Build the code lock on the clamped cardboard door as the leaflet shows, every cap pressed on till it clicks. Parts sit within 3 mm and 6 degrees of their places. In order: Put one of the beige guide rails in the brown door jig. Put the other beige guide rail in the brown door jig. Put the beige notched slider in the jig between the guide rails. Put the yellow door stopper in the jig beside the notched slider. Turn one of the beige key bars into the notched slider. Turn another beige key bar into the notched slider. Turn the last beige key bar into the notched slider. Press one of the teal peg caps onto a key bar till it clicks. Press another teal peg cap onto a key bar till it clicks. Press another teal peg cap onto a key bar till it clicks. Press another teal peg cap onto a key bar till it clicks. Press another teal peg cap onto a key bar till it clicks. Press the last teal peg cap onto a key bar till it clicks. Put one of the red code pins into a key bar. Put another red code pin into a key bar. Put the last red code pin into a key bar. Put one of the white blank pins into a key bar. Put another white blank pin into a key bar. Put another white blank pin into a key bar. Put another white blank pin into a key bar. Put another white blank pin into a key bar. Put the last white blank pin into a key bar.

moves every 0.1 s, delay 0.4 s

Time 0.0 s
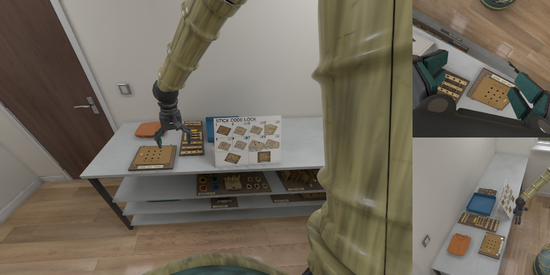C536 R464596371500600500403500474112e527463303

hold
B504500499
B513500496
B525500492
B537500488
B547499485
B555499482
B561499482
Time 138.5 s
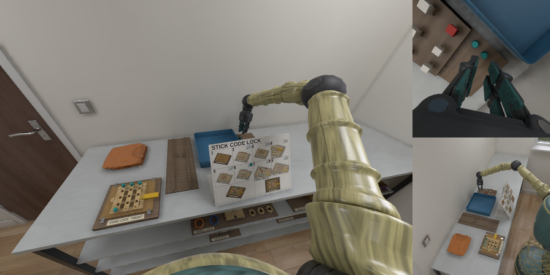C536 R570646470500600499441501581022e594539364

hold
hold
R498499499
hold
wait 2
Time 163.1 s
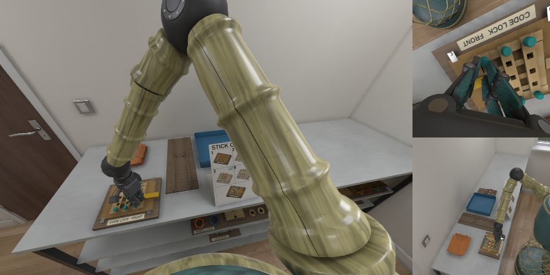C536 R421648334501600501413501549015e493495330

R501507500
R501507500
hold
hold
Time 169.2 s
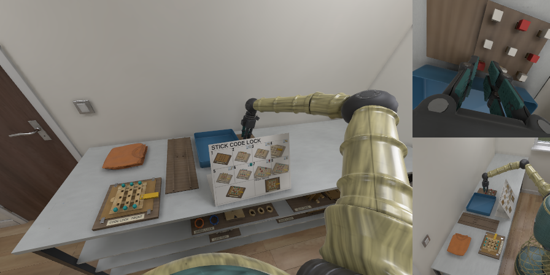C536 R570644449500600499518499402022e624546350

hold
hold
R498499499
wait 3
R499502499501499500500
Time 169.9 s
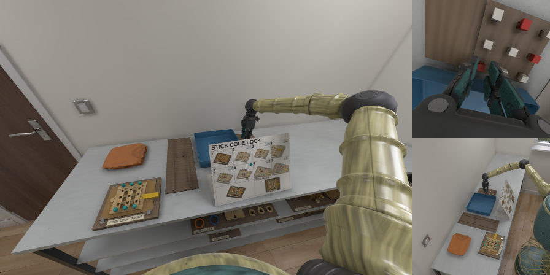C536 R570645449500600499518499402022e624546350

R498505499
R498508499
R499509499500499499500
R500508500
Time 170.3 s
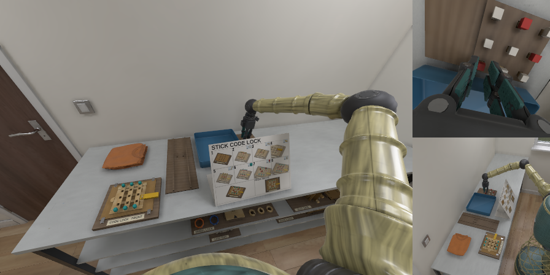C536 R569645449500600499518499402022e624546350

R499506500500500500500
R499504499
R500502499
hold
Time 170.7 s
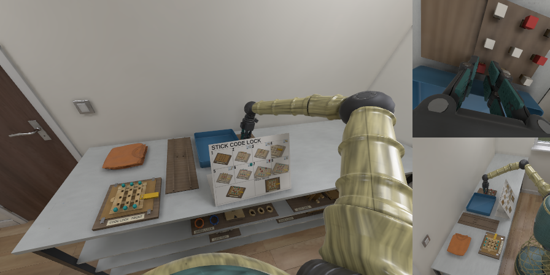C536 R569649448501600500519500402022e624547351

R499500500500500500478
hold
hold
R500499499
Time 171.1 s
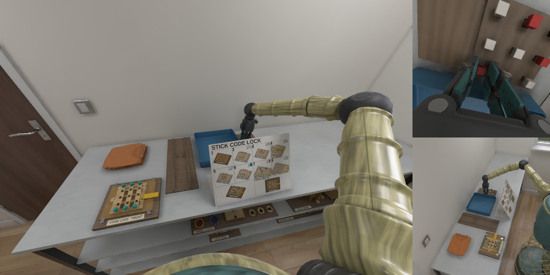C536 R569651448500600500519500402022e623548351

hold
hold
hold
R499491500
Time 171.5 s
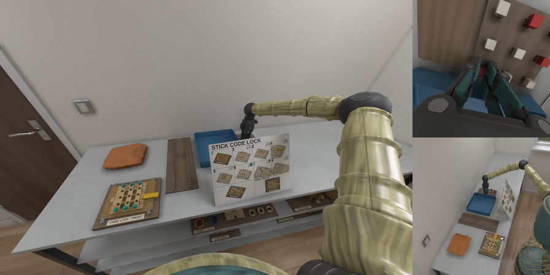C536 R569651448500600500519500402015e623548351

R499480499e504496496
R495466497
R490457493
R481459489
R472468483e498483495
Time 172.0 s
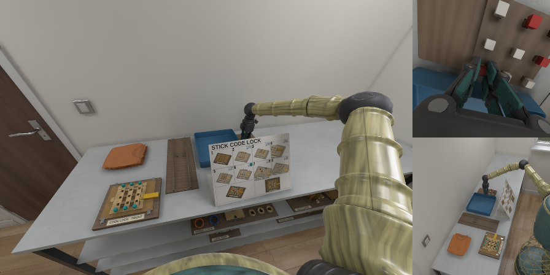C536 R569650448500600500519500402015e623547351

R463480477e496487498
R457490473e492488501
R453496471e489489503
R451498471e487490505
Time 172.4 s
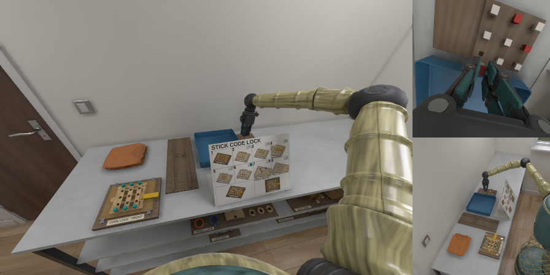C536 R565634446500600500519500402015e625541348

R451499471e485490506
R453500471e482489507
R452500470e481489507
R452499470e479490508
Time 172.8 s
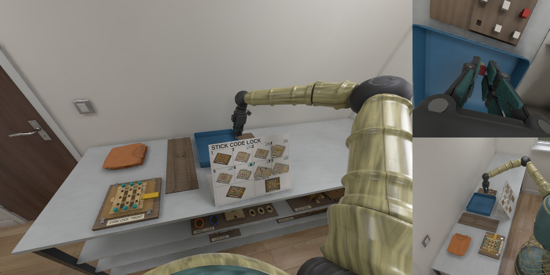C536 R547628435501600500519500402015e621535348

R452500470e476490509
R452500471e473490510
R452500471e472490510
R452500471e471490509
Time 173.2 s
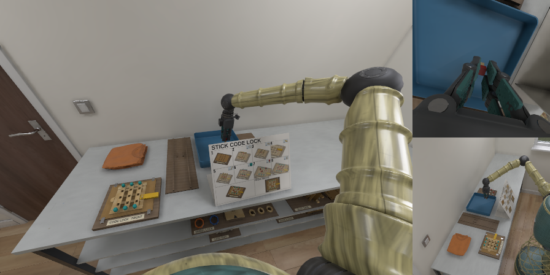C536 R527628422501600500519500402015e614530351

R453500470e469490509
R453499470e467491509
R452499471e465491508
R452500471e463492508
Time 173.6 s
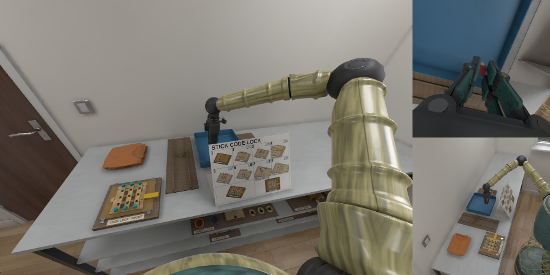C536 R506628410501600500519500402015e602525355

R452499471e462492507
R453499470e461492506
R453500470e460494505
R452500470e458495504
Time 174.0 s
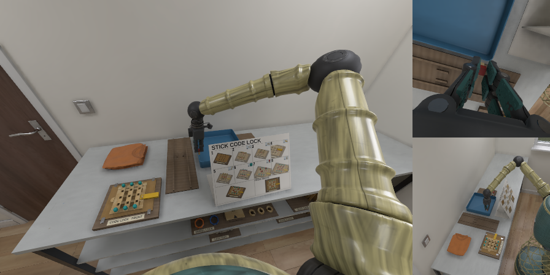C536 R485628397501600500519500402015e587521359

R453500471e457495502
R453499471e456496501
R453500470e456497500
R452500470e455498499
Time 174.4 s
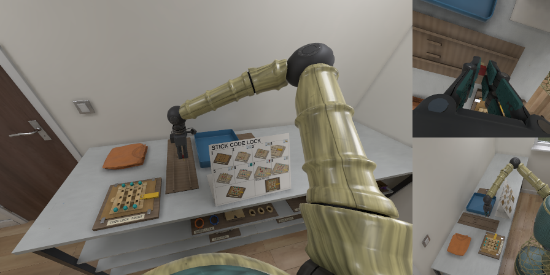C536 R465628385501600500519500402015e569518362

R452500471e455499497
R453500471e455500495
R455504472e456502495
R459510474e458506496
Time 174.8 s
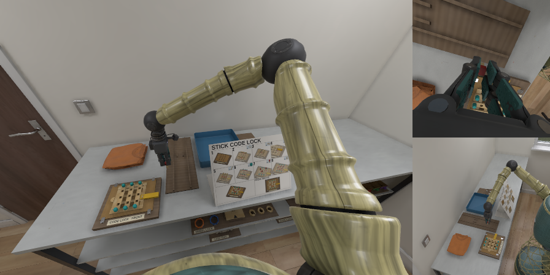C536 R444628372501600500519500402015e550515362

R469518481e466510498
R480524487e474512500
R491522494500501501500e485511502
R497518498
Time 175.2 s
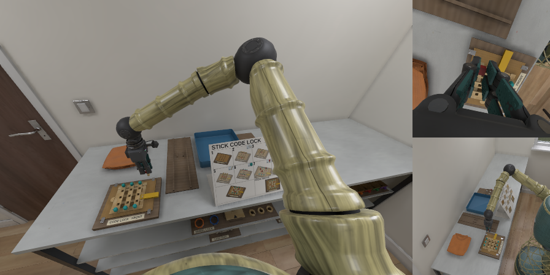C536 R424629360501600500519500402015e530515360

R500513499
R500507500
R500503500
hold
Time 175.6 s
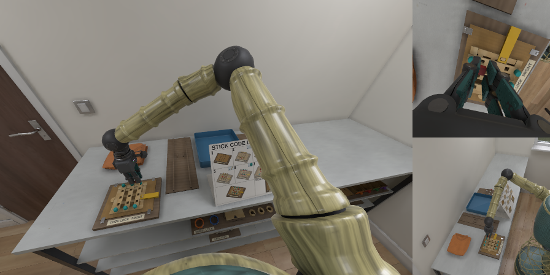C536 R414638354501600500519500402015e518520360

hold
hold
hold
hold
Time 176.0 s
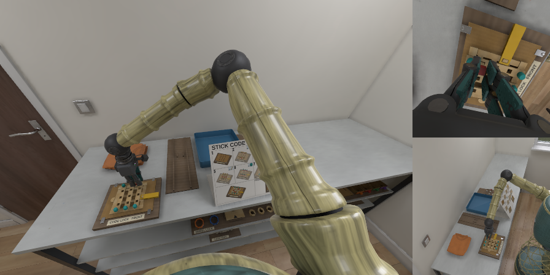C536 R414642353500600500518500402015e516522360

R501500501
hold
R501500500
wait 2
R499501499
R498502497
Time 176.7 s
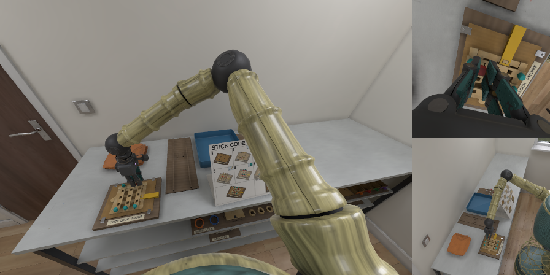C536 R414642354500600500518500402015e516522360

R499503497
R499503498500499500500
R499503499
R500503499
R500506499
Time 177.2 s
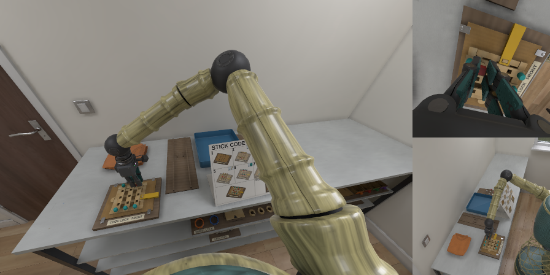C536 R414643353500600500518500402015e516522360

R500508499
R500507500
R500505500
R500503500e501504502
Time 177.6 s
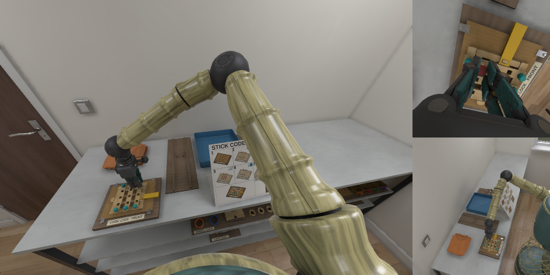C536 R414644353500600500519500402015e515522360

R500503500
R500505500
R500507500
R500506500
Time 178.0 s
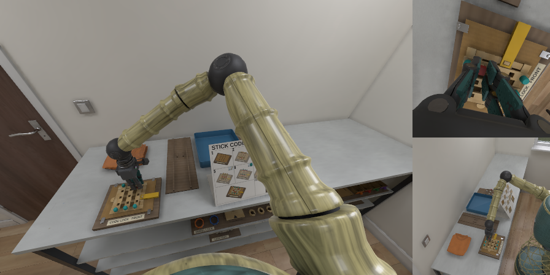C536 R414647353500600500519500402015e514524361

R500503500
hold
hold
R500501500500500500510
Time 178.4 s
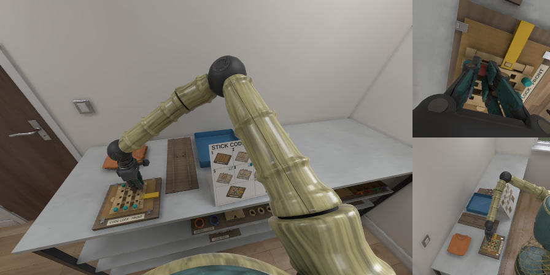C536 R414649353500600500519500402015e514525361

R500501500500500500503
hold
hold
hold
hold
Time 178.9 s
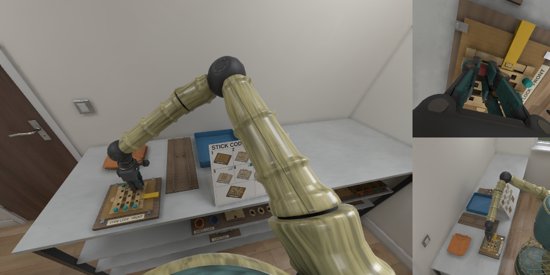C536 R414649353500600500519500402019e513526361

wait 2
R500491500
R502482500500500500506
R509474503e517487499
R518472508e527486501
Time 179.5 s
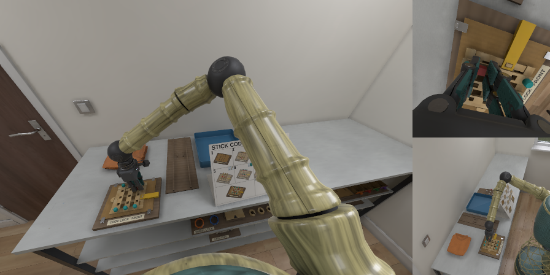C536 R414650353500600500519500402018e513526361

R531476516e538486502
R541483521500500500500e545488503
R547489523e549492504
R549493524e549495504
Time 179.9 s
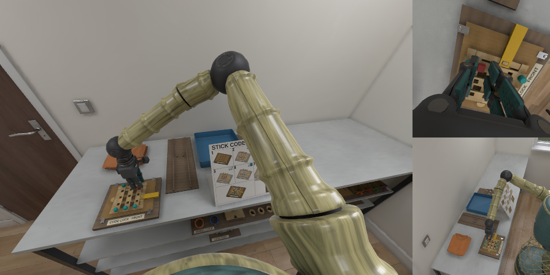C536 R416643353500600500519500402024e517522361

R549498524e548499503
R549500524e548500501
R549500524e547502500
R550499524e547502498
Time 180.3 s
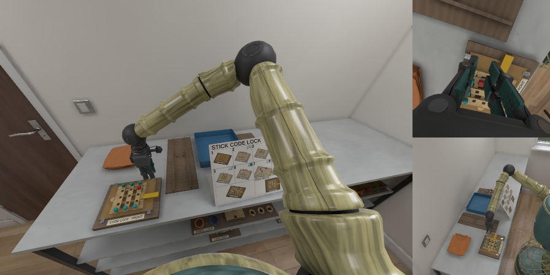C536 R432635361500600500519500402024e536517362

R550500525e547503496
R549500525e546504495
R549500524e545505494
R549500524e544505492
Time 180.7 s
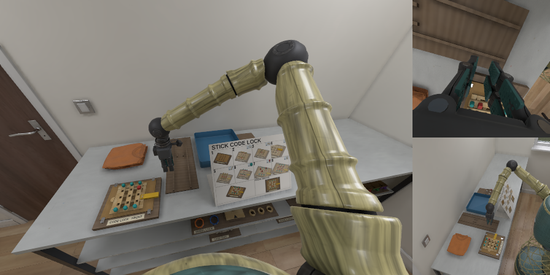C536 R453634372500600500519500402024e557517362

R549500524e543507490
R549499524e542508489
R549499524e542508488
R550500525e539509488
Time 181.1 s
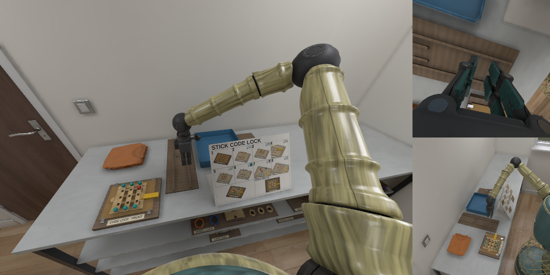C536 R475634382500600500519500402024e578519360

R549500524e537509487
R549500524e535510486
R549499524e534511486
R549500524e532511486
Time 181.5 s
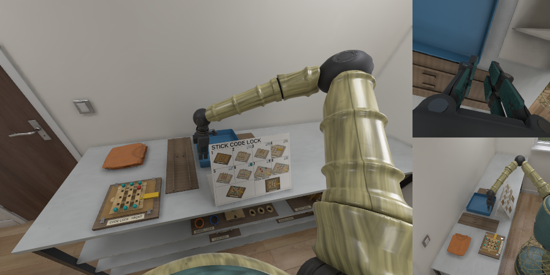C536 R497634393500600500519500402024e597522356

R549500524e529511486
R549500525e527511486
R549499524e525511486
R550499524e524511486
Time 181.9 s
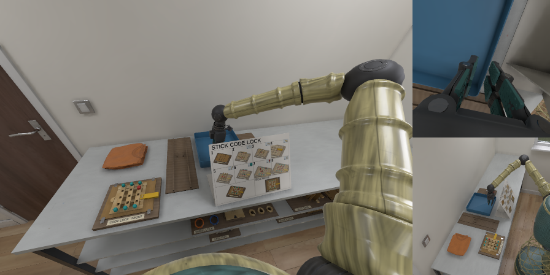C536 R518634403499600500519500402024e614527349

R549500524e521512488
R549500524e519512489
R549500524e517512490
R548499524e514510491
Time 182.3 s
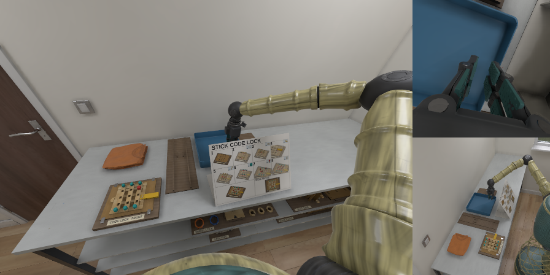C536 R540634414499600499519500402024e626532343

R549499524e512509492
R548500524e510509494
R547504523e508511497
R544507521e505510499
